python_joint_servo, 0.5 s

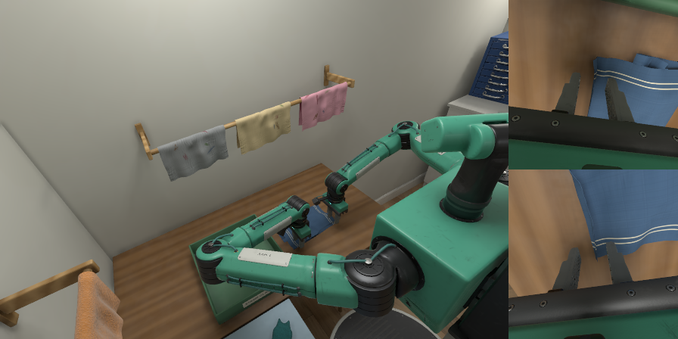R joints 87 24 -105 112 80 -76 2, 467 -33 826, 1 0 -100, 100 -2 1, 34. L joints 81 46 -100 123 75 -80 -12, 453 171 825, 1 -1 -100, 100 -2 1, 33. Torso joints 594. Base. Camera -103 559 1730, 74 -32 -60, -48 -87 -13
right.servo_j([1.510, 0.413, -1.827, 1.962, 1.396, -1.331, 0.029])
right.gripper.move(0.034)
left.servo_j([1.411, 0.806, -1.739, 2.149, 1.307, -1.388, -0.213])
left.gripper.move(0.033)
torso.move(0.594)
base.move(0.000, 0.000, 0.000)

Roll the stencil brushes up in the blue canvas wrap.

right.servo_j([1.494, 0.405, -1.834, 1.945, 1.383, -1.324, 0.024])
right.gripper.move(0.026)
left.servo_j([1.395, 0.801, -1.746, 2.137, 1.292, -1.377, -0.217])
left.gripper.move(0.031)
